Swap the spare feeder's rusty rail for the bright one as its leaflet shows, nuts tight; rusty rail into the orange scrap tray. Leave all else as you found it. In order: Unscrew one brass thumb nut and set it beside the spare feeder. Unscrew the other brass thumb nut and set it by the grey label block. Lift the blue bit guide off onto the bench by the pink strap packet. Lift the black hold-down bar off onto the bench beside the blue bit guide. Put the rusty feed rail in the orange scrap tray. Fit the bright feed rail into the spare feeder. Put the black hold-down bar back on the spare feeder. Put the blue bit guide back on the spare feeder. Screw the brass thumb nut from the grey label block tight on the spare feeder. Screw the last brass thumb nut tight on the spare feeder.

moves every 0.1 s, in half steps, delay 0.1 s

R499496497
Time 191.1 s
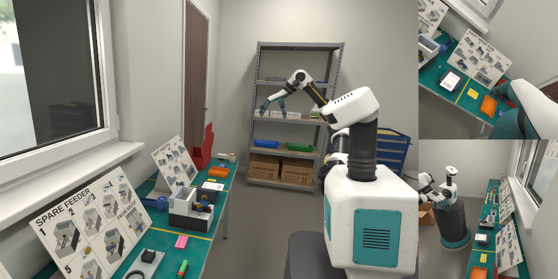C516 R588548545500600500404500529096t515488623i521606624m504606625r487607622l472604602e655552500

hold
Ri501500500r500489501l500498501
Ri502500500m501500500r500458494l502476507
Rm502500500r502437467l506446496
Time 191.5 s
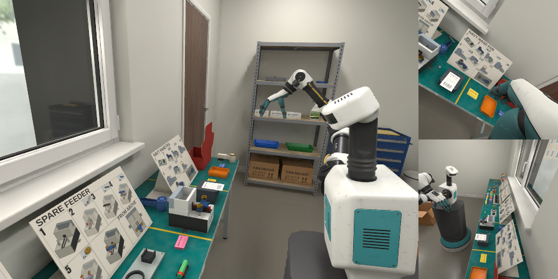C516 R588548545500600500404500529096t515488623i522605624m504606625r487598623l472602604e655552500

Rm502500500r503451448l507440468
Ri501500500l505464455
Rl501491466
Rl500501485
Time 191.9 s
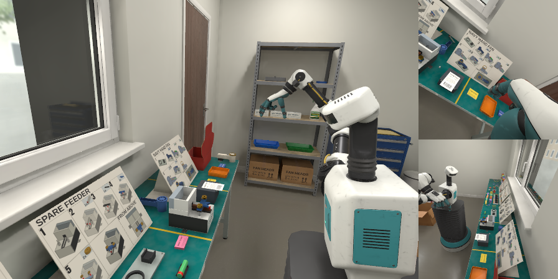C516 R588548545500600500404500529096t515488623i523605624m506606625r490539572l479537569e655552500

Rr500501495
R502494497l500500497
R502486497e501494503
R502474497e503482502
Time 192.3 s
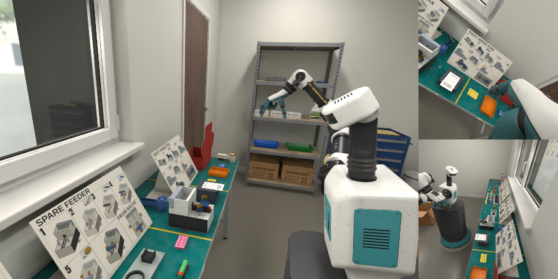C516 R588547545500600500404500529096t515488623i524605624m506606625r490540566l478539560e655552500

R502464497e504470500
R502458497502500501500e504460500
R502448497e507444492
R499440497e508426484
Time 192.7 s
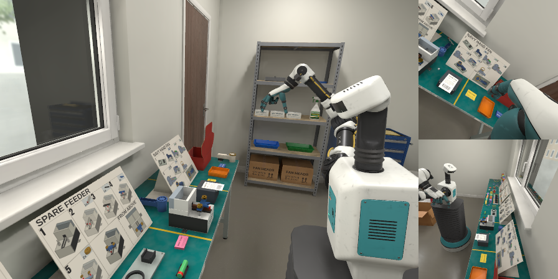C516 R588540545499600500404499529096t515488623i524605624m506606625r490540566l478539559e657544499

R499446497e505436491
R499452497e504450498
R498456499e504454500
R498456499e503452499
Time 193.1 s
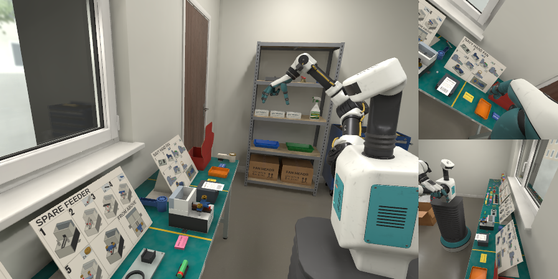C516 R589529545499600500404499529096t515488623i524605624m506606625r490540566l478539559e659530496

R498458499e502456501
R498458496e503460502
R498456496e502456501
R497458498e502456501
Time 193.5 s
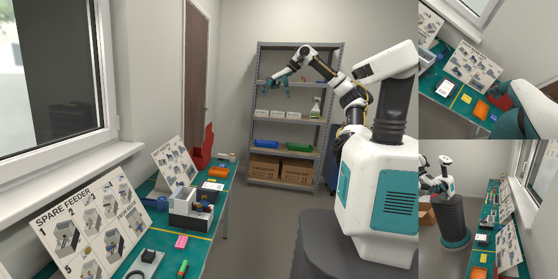C516 R589520545499600500404499529096t515488623i524605624m506606625r490540566l478539559e660519495

R498456499e500454500
R497458498e500456500
R497460498e501460503
R497460498e499458502
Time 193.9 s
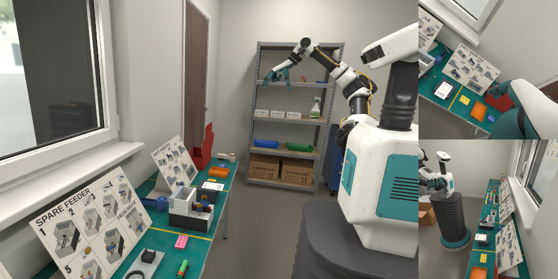C516 R589511545499600500404499529096t515488623i524605624m506606625r490540566l478539559e661508494

R497462498e500464504
R498462496e500464504
R497462498e500464504
R497460498e499458502
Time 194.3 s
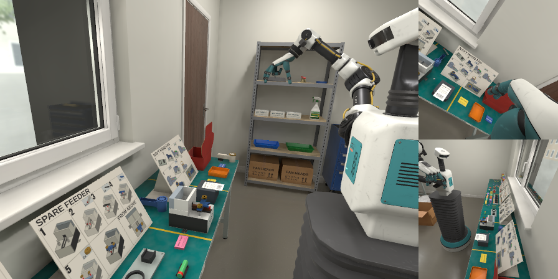C516 R588504545499600500404499529096t515488623i524605624m506606625r490540566l478539559e661500494

R497460498e497460501
R497464498500500500500e500466504
R497464498e499468506
R497462498e499464506
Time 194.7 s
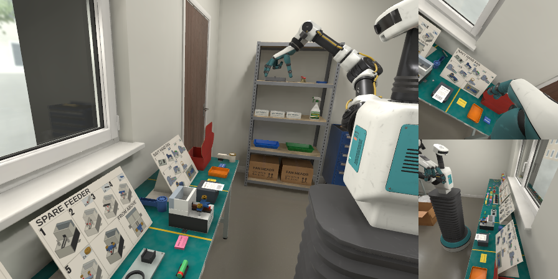C516 R588496545499600500404499529096t515488623i524605624m506606625r490540566l478539559e661491494

R497462498e499466506
R497468498e499476509
R497478498e499488513
R498488496e499496513
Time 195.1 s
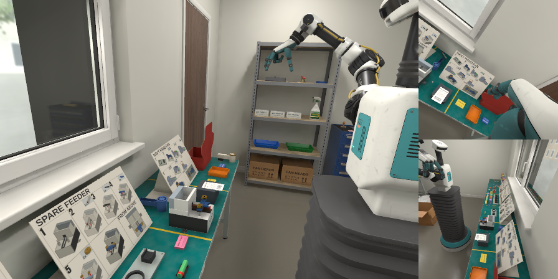C516 R588489545499600500404499529096t515488623i524605624m506606625r490540566l478539559e662484494

Re498500508
hold
hold
R498494496
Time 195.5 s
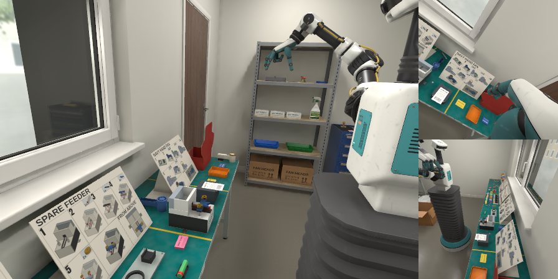C516 R588489545499600500404499529096t515488623i524605624m506606625r490540566l478539559e662484496

hold
B499498504
B497495516
B495489531
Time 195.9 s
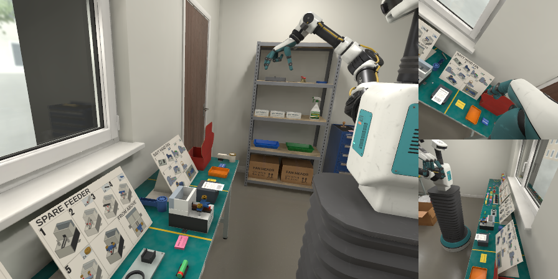C516 R587488545499600500404499528096t515488623i524605624m506606625r490540566l478539559e662483496

B493484545
R498500503498500499500 B492480556
B491476565
B490474570
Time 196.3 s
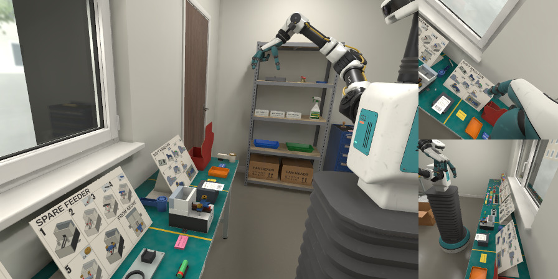C516 R569488546500600499401500513096t515488623i524605624m506606625r490540566l478539559e651483506

R496496495 B489474572
B490476570
B491478564
B492481553
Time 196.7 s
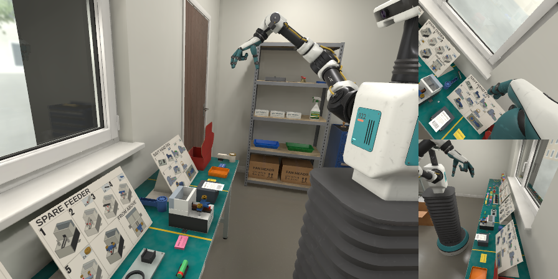C516 R543488542500600499400500492096t515488623i524605624m506606625r490540566l478539559e632482519

B494485541
B496490528
B498496513
hold
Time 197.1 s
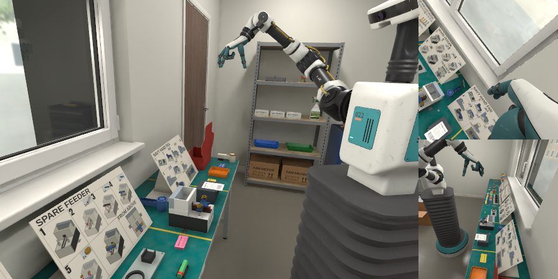C516 R530488538500600499402500482096t515488623i524605624m506606625r490540566l478539559e619482526

hold
hold
hold
hold
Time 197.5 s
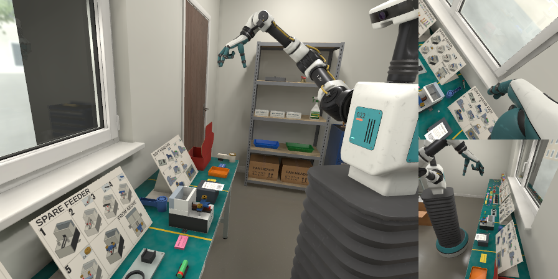C516 R530488536500600500402500481096t515488623i524605624m506606625r490540566l478539559e619482526

hold
R498502496
R493510496501502498500
R488520497501502494500
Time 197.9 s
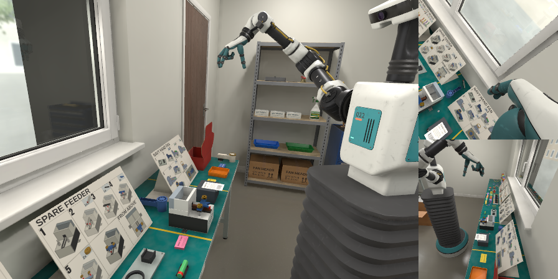C516 R530489537500600499402500481096t515488623i524605624m506606625r490540566l478539559e618483526

R481532500502502492500
R476544504502504492500
R472554504501504491500
R470564503502504489500
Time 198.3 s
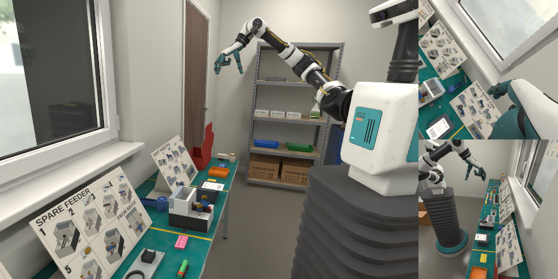C516 R527496538505600500401505483096t515488623i524605624m506606625r490540566l478539559e615487528

R467572501503506488500
R465580500504506486500
R464590497507508485500
R465598493506508487500
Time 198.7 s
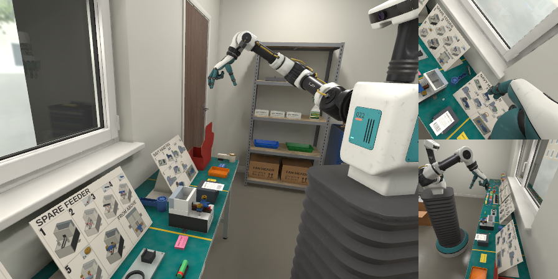C516 R519514539515599502402515488096t515488623i524605624m506606625r490540566l478539559e608496530

R465604488506508487500
R464610485506508487500
R469614479507508488500e463572499
R470616472506508490500e466584494
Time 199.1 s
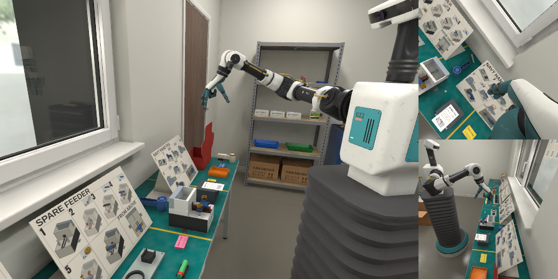C516 R512537537525597504403525495096t515488623i524605624m506606625r490540566l478539559e599512532

R470614468506506494500e468594487
R468608464505504499500e471596482
R468608457505502503500e475600476
R469602451504502505500
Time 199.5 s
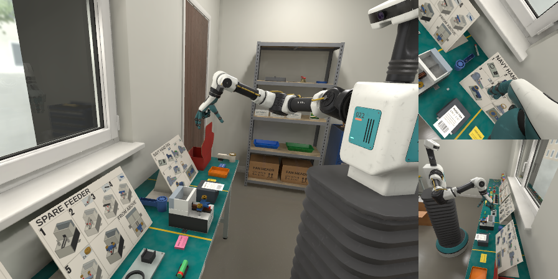C516 R506559532529596506404529500096t515488623i524605624m506606625r490540566l478539559e592531530

R473602444501504505500
R478596440500504507500
R483592436502504508500
R488584432502504508500
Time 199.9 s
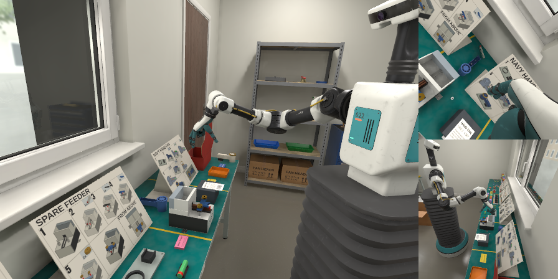C516 R500584519525597507403525503096t515488623i524605624m506606625r490540566l478539559e588552522

R487578429499504509500
R487568429498504511500
R491560427499504513500
R494554429499504513500
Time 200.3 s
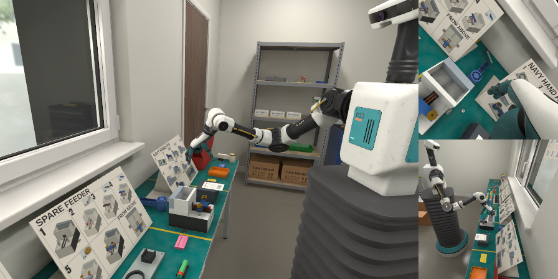C516 R497601504518598506402518506096t515488623i524605624m506606625r490540566l478539559e588571509

R498548431498504511500
R500540434497504510500
R503534437497506510500
R505528442498506511500
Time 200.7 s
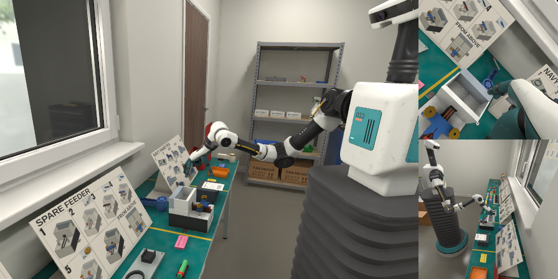C516 R496611490510599503401510509096t515488623i524605624m506606625r490540566l478539559e590584496

R505522445499504509500
R505518449498504508500
R505514456499506506500
R507510462499506506500
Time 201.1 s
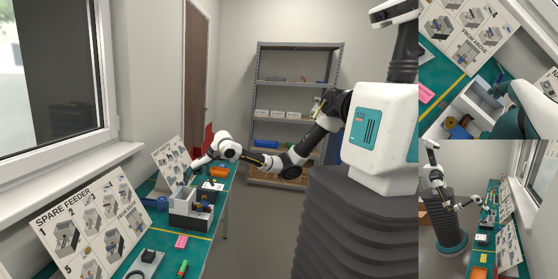C516 R496616480504600502401504512096t515488623i524605624m506606625r490540566l478539559e594592483

R505506468
R505504473498502503500
R505502480498502503500
R504502486499502502500
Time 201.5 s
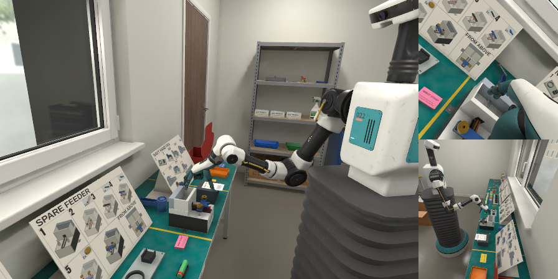C516 R497618472501600500401501516096t515488623i524605624m506606625r490540566l478539559e596596475

R502500492
hold
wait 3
R502496497
R502494497
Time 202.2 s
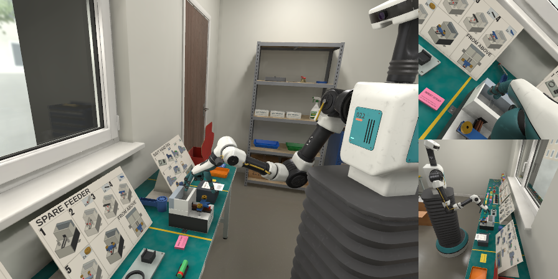C516 R498619471500600500401500516096t515488623i524605624m506606625r490540566l478539559e597597473

R502494497
hold
hold
R501494498500510500500t500506501i500491501m500493500
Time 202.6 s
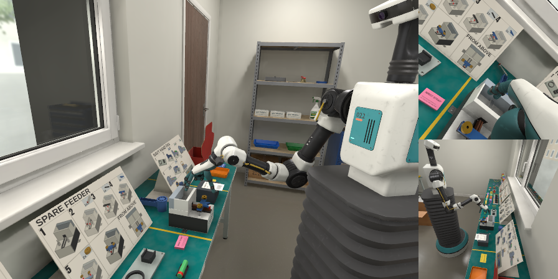C516 R498618471500600500401500516096t515488623i524605624m506606625r490540566l478539559e597597473

R503494499500524500500t500512501i500485501m500488500
R503500499500544500500t500513501i500487500m500488500
R501510498502564501500t500512500i500489500m500488500
R500516496502582501500t500512500i500488500m500488500
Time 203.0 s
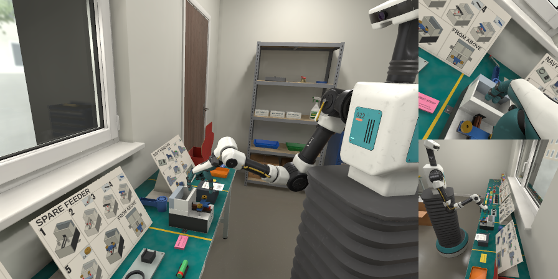C516 R498619471500600499408500539076t515501624i524590625m506594625r490540566l478539559e596598468

R500520496500590500500t500513500i500488500m500488500
R499520497500592500500t500512500i500488500m500488500
R500520500503594499500t500511500i500495500m500488500
R500518500503594499500t500508500i500495500m500495500
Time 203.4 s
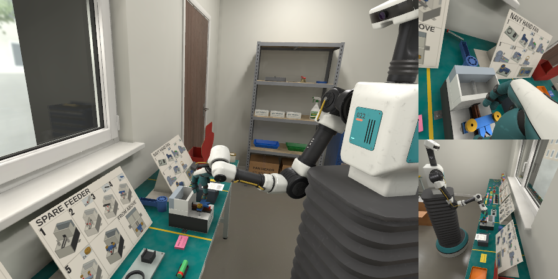C516 R498623471500600499451501587046t515516624i524575625m506578625r490540566l478539559e589597452

R501518498502592501500t500502500m500496500
R501518498500592500500t500499500i500499500m500499500
R503520499500590500500t501508498i500495499m500494498r500500499l501501499
R502526501501582498500t500502500i500499500m500499500r500501500l501500500
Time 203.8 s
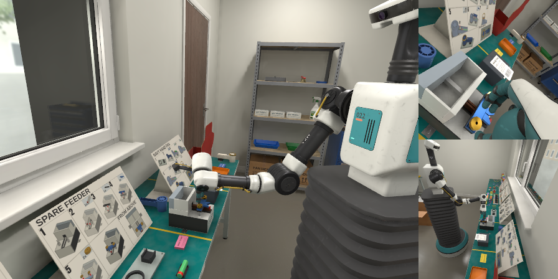C516 R498628471499600500509500600037t515520624i524572625m506573625r490540566l478539559e576590445

R503534499500574500500t500508499i500496499m500496499r500500499
R503530499500564500500t499498501i500502501m500502501r500500501l500500501
R503522499500552500500
R501510498500540500500
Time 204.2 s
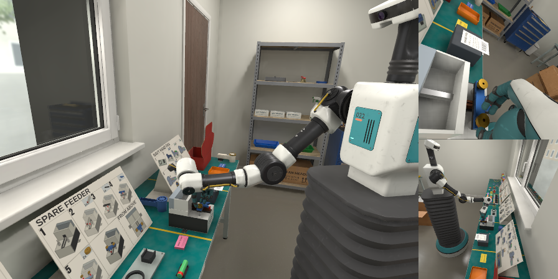C516 R498635471500600500561500580028t515526624i524569625m506569625r490540566l479539559e562580445

R502502497500530500500t500498500
R503498499499520502500
R503498499499514502500
R503498499500510500500
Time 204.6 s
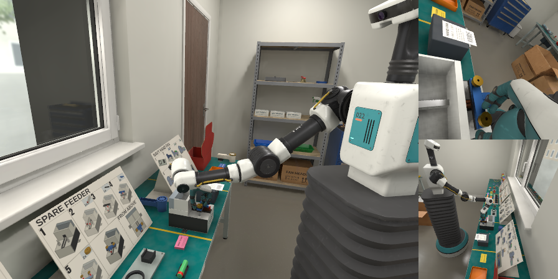C516 R498637471500600500579500562034t515522624i524571626m506572625r490540566l479539560e556574446

R501496498500508500500
hold
hold
hold
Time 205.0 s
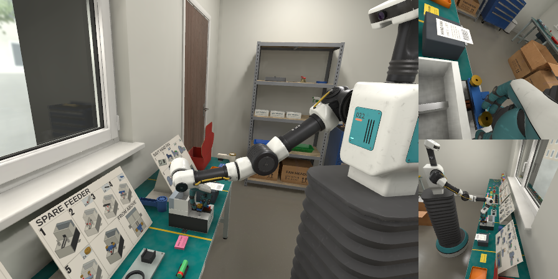C516 R498637471500600500581500558034t515522624i524571626m506572625r490540566l479539560e555572446

Ri500500499
hold
R504496500
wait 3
Rt500512500i500489500m500488500
hold
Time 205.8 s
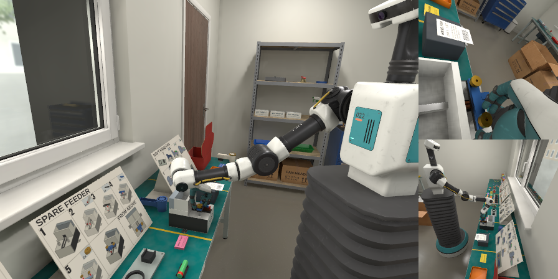C516 R498637471500600500581500558034t515522624i524571625m506572625r490540566l479539560e555573447

Rt500510500i500490500m500492500
Rt501506498i499500499m500498498r500500499l500500499
Rt502515495i499497498m500493496r500500497l500500497
Rt502517493i499495497m500492495l501500497
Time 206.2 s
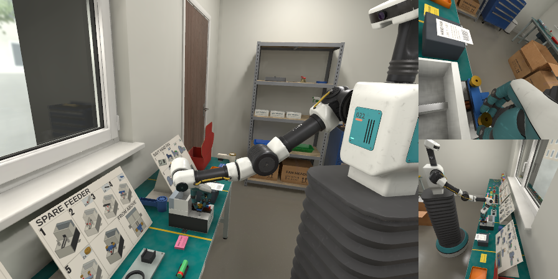C516 R498637471500600500581500558019t515530625i524563626m506564626r490540566l479539560e555573447

R504496498500486500500t501518494i499492498m500490496r500500497
R504496498500460500500r500500497l501501497
R504496498500432500500r500500497
R504496498502408501500r500500497l500500498
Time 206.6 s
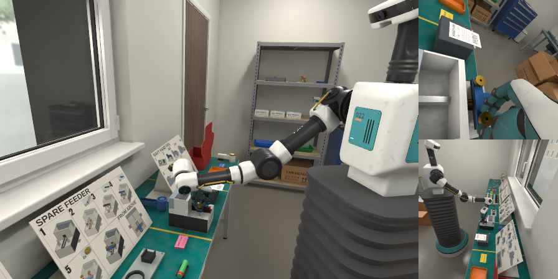C516 R498637471500600500568500573017t515531624i524563625m507564625r490540562l479540555e558576446

R504496498502398501500t501518494m499490496r500500497l500500498
R504496498500392500500t501521493i498491497m499489496l500500498
R504496498500392500500t501523491i498489496m499488495r500501498l500501498
R504496498502392501500t501524491r499501498
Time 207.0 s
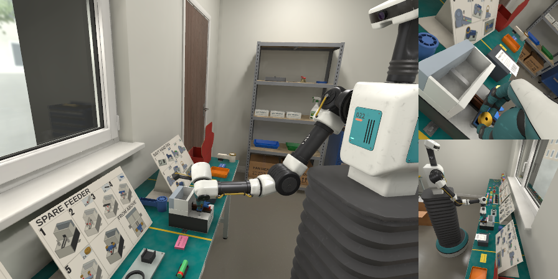C516 R498637471500600499510500600017t516531624i524563625m506563625r491540559l479540553e576591445

R505496499502392501500m500488495l500501499
R504496500500392500500r500501499l500501499
R504496500499390502500
R503496499499392502500
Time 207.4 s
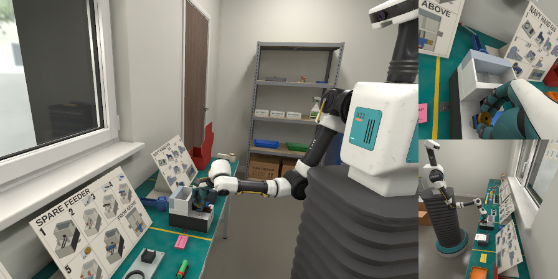C516 R498637471501600500428500569016t516532624i524563625m506563625r490541557l478541551e594599453

R502496501499394502500t500524491r499501499
R502496501500396500500
R501498498498396499500
R498498499497396498500t498522492i498486496r500501499
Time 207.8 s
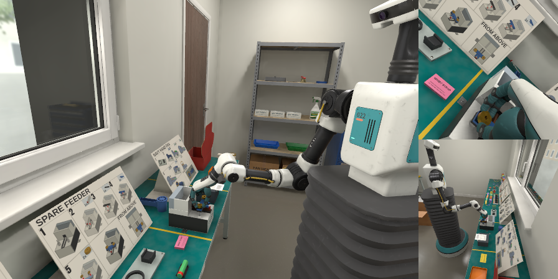C516 R499637471500600502400500508016t517533624i524564625m506563626r490542556l478542551e602599472

R498498499497396498500
R500496500498400499500
R500496500498400499500
R500498500498398496500t501524491i497489496m499487494
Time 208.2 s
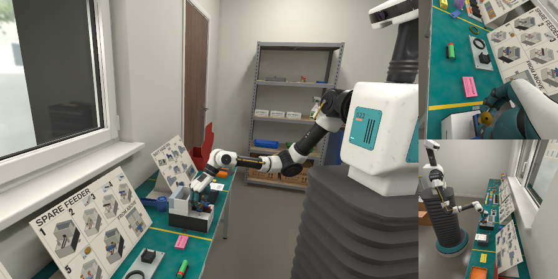C516 R499637471499600502421500438016t515532624i525562625m506563625r490543556l478542551e596591488

R500496500498398496500
R500496500499396497500
R497498501498396499500
R498496499499404497500
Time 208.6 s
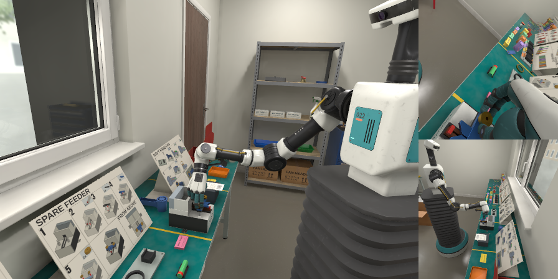C516 R498637472499600501495501400016t514532624i524563625m506563625r490543556l478542551e577584485

R498496499499412497500
R499496497499430497500
R502494497499462497500
hold
